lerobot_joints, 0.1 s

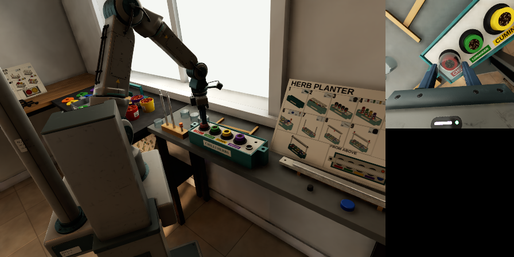R joints 35 29 -25 118 20 38 25, 307 -361 117, 0 0 -100, -99 14 0, 51. Torso joints 569. Base. Camera -617 -125 624, 85 -17 -50, -27 -95 -14
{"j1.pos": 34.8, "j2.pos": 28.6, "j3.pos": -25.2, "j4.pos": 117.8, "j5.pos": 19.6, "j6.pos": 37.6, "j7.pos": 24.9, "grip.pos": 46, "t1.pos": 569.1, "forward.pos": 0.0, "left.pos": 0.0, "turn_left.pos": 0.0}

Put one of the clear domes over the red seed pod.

{"j1.pos": 35.5, "j2.pos": 29.8, "j3.pos": -24.5, "j4.pos": 118.1, "j5.pos": 20.6, "j6.pos": 36.2, "j7.pos": 24.1, "grip.pos": 38, "t1.pos": 569.2, "forward.pos": 0.0, "left.pos": 0.0, "turn_left.pos": 0.0}
